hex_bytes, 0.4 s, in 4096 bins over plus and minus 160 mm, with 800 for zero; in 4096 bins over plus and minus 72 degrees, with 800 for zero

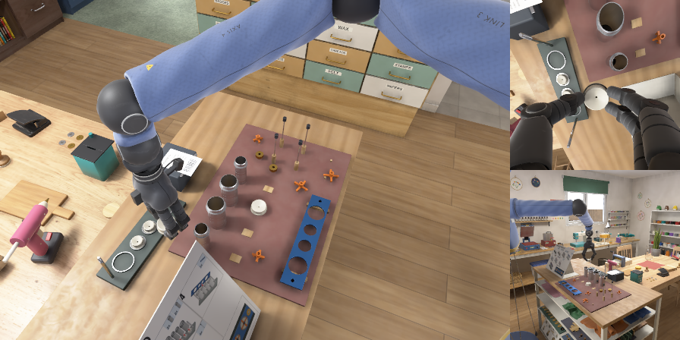R -204 736 443, 0 100 -1, 75 -1 -66, 35, tips 0 -29 176, 15 29 178, -15 29 178. Base. Camera 909, 2 77 63, 100 -2 0

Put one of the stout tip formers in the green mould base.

3BD52B9C280A8026BADE7800800800800800800800800800800800800
